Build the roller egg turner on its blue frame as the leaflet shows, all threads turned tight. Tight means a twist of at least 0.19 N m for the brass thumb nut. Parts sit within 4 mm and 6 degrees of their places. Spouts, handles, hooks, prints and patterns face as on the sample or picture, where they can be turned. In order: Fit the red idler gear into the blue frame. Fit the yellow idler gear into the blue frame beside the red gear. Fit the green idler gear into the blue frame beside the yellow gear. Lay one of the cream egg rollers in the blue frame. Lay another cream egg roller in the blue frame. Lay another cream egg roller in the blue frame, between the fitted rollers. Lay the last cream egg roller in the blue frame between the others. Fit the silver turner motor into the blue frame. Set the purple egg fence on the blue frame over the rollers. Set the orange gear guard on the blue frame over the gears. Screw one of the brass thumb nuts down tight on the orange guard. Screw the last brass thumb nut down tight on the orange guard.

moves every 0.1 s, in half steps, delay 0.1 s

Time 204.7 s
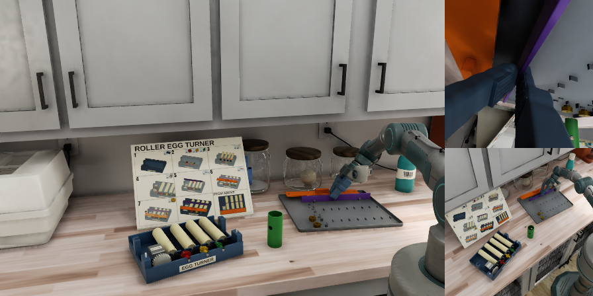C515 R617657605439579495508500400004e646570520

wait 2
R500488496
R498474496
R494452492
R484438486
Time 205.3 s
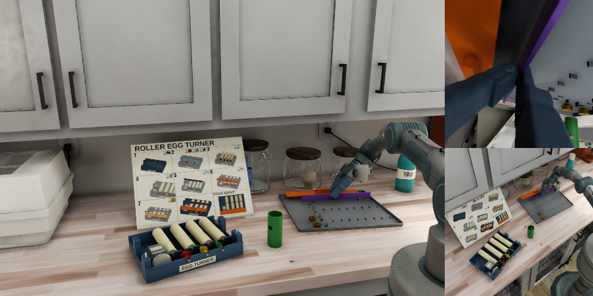C515 R617654605439579495508500400004e646566520

R458442469500498500500
R430458452500494500500
R409476442500492500500
R403484438499492498500
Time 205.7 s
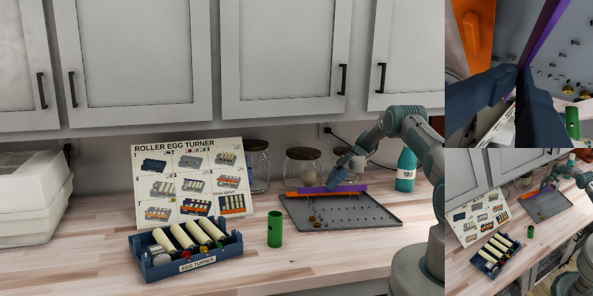C515 R606645599439579494510501401004e639549516

R403488438499492498500
R405488437500492500500
R405488437498492501500
R404488435498494501500
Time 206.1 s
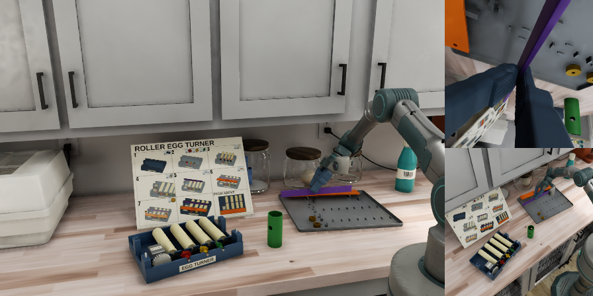C515 R588643589440580492515501401004e631540513

R402490436500494500500
R403490438500492500500
R403488438500492500500
R403488438500492500500
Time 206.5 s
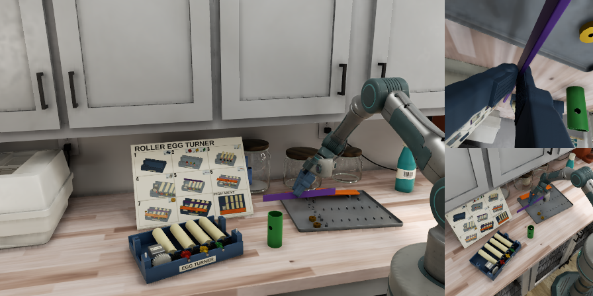C515 R566641575441580488520500402004e617532507

R403488438500492500500
R405490437500492500500
R403488438499494503500
R403488438499494503500
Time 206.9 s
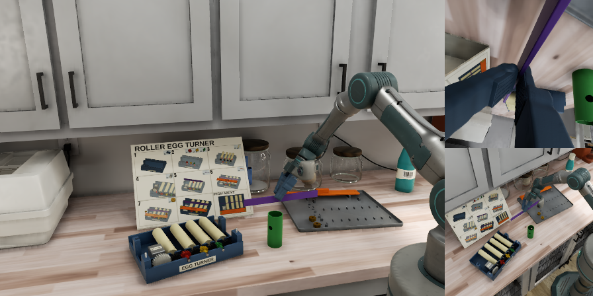C515 R545640563442580485525500403004e606527501

R403488438500492500500
R406490439500492500500
R406490439500494500500
R406490439501494502500
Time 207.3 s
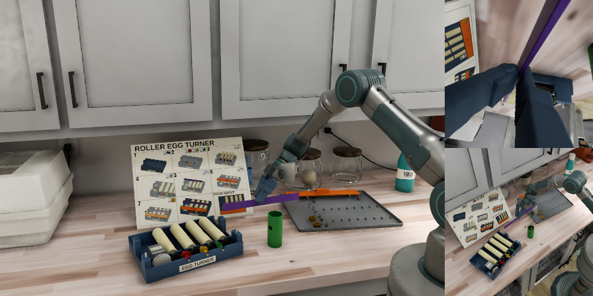C515 R525638552443580482530500405004e595526496

R404488440501492502500
R405488437499492503500
R406490439498492501500
R406490439501494502500
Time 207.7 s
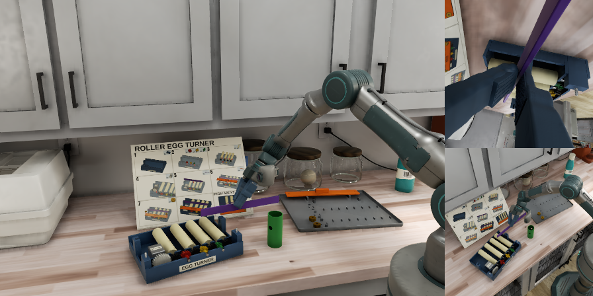C515 R505636540443580479535500406004e584527490

R404488440501494502500
R406488439501494502500
R407490441498492501500
R407490441499492503500
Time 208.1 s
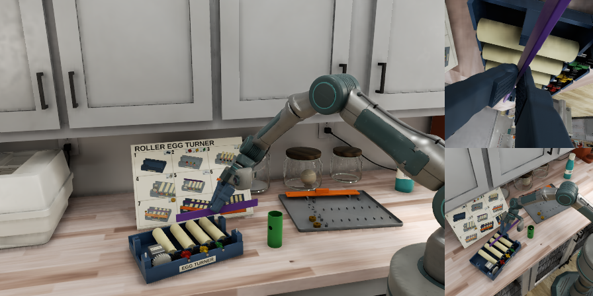C515 R484635528445580476539500408004e573531484

R408488443499494503500
R412490443501494502500
R424494450501494502500
R440502460
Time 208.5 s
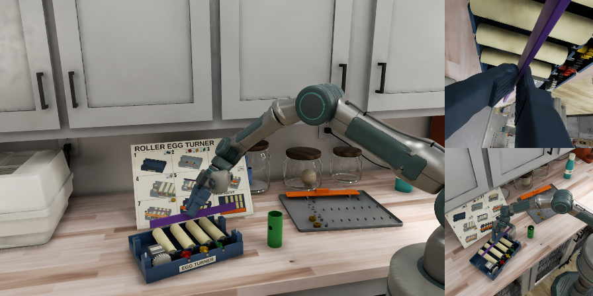C515 R464634516446580473544500410004e563537478

R467510478499498503500
R488514490
R501508497
R504500498
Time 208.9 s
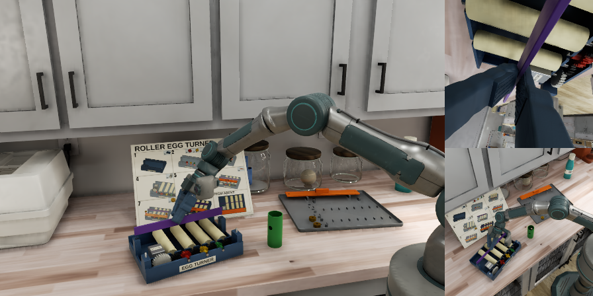C515 R457636512445579472545500411003e560541478

hold
hold
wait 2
R505496502
R508496503
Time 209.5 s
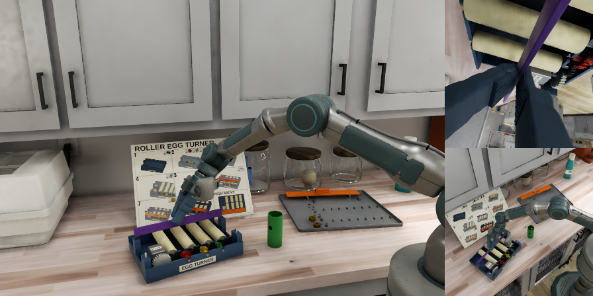C515 R457637512445579472545500411003e560541477

R508496503
hold
hold
hold
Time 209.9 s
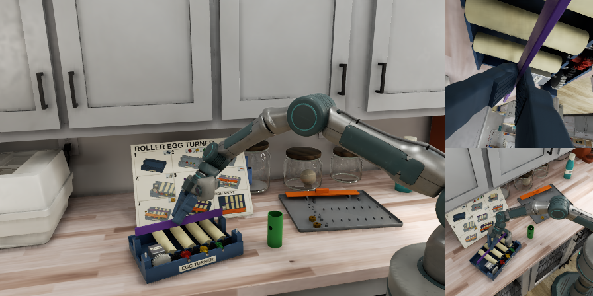C515 R458636513445579472545500411003e561541478

R504500498498500496500
R506504499496498493500
R506508499
R504508500
R501506497500500500500
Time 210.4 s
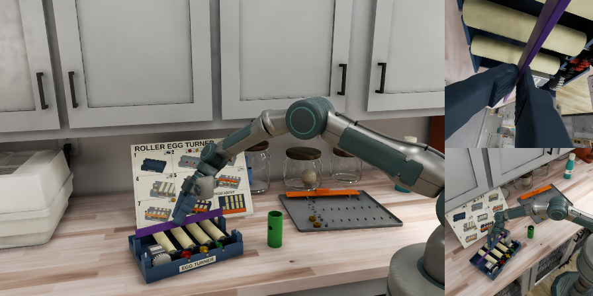C515 R458638513448580470546497411003e560544479

R500502496
R501506497
R504508498
R504514500499500503500
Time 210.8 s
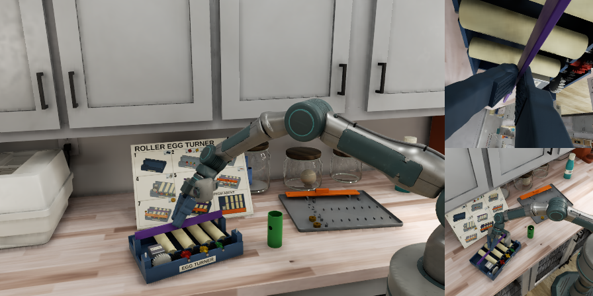C515 R458640512448580470546497411003e559545479

R506516499497500504500
R506514499
R504506500
hold
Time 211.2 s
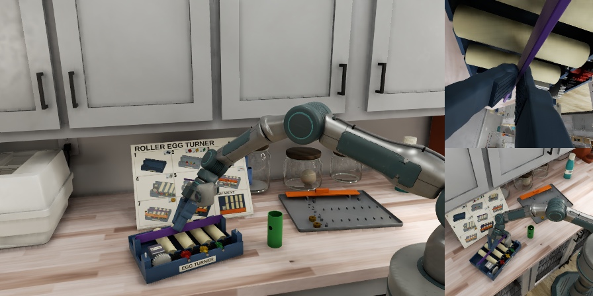C515 R458643512447579469546497411003e559547480

hold
hold
hold
R504498498
R503498496
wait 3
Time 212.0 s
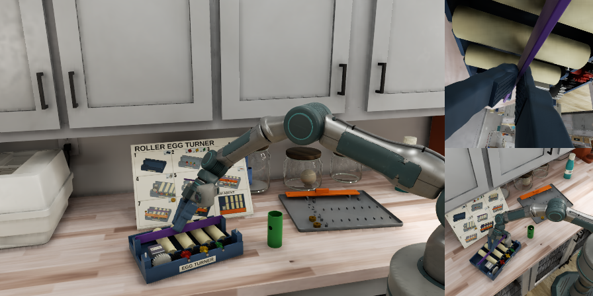C515 R458644512447579469546497411003e559547480

R504498498500500500510
R504498498500500500509
hold
hold
R504490498
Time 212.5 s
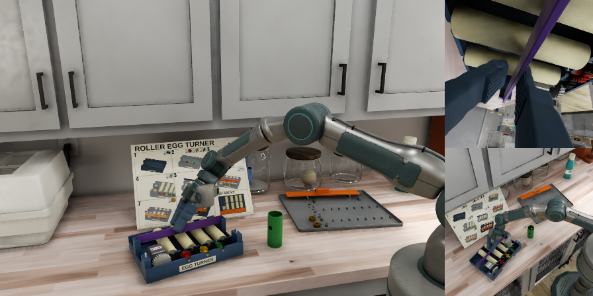C515 R458644512447579469546497411015e559547480

R505480497
R508466498500502500500
R510450502
R527452514496512495500
